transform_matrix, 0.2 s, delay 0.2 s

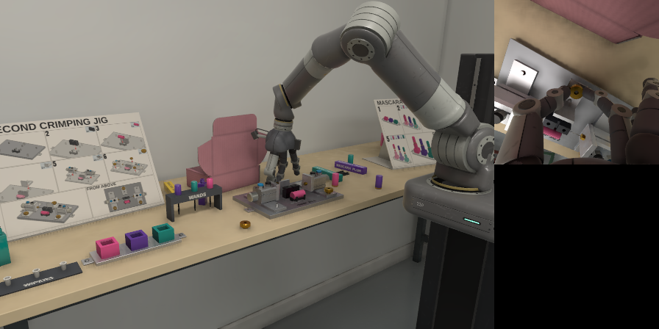R 269 -479 893, 5 -10 -99, -89 -45 0, 20, tips 0 -23 175, 30 118 163, 0 20 177, -30 118 163. Base. Camera 1046 460 1283, -56 -79 -27, -82 58 0
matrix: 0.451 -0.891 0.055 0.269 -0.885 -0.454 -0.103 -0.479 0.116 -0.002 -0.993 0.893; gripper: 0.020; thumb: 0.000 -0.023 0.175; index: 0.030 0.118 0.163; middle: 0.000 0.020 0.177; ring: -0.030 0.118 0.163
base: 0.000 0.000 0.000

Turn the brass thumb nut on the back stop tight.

matrix: 0.187 -0.982 0.022 0.269 -0.975 -0.188 -0.114 -0.478 0.117 0.000 -0.993 0.894; gripper: 0.004; thumb: 0.000 0.011 0.158; index: 0.030 0.105 0.171; middle: 0.000 -0.028 0.147; ring: -0.030 0.105 0.171
